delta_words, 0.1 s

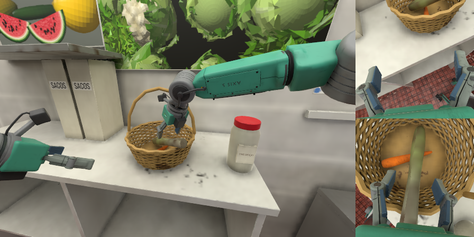R -35 234 472, -25 87 43, 86 0 50, 67. L -272 221 298, 34 61 71, 90 0 -43, 116. Base. Head -8 20. Camera 1540, 0 35 94, 100 0 0

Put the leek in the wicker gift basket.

R right 20 up 33 near 34 tipaway 1 open 12 L right 0 B500500500 E501500
